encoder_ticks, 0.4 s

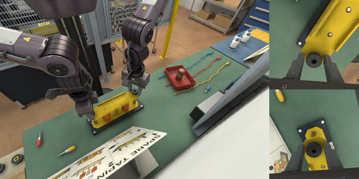R joints 84 27 -107 93 -70 -7 82, 460 -104 119, 0 -1 -100, -96 28 0, 38. L joints 95 25 -122 96 -59 1 -81, 461 111 118, 0 -1 -100, -88 -48 1, 38. Torso joints 857. Base. Camera 760 -99 581, -52 36 -78, 54 84 3
3004,2358,825,3106,1249,1973,2980,38,3125,2327,655,3136,1378,2064,1126,38,857,0,0,2048

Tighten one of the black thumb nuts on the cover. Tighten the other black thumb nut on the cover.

3067,2338,738,3121,1311,2020,2416,38,3049,2362,762,3123,1296,2006,1680,38,857,0,0,2048
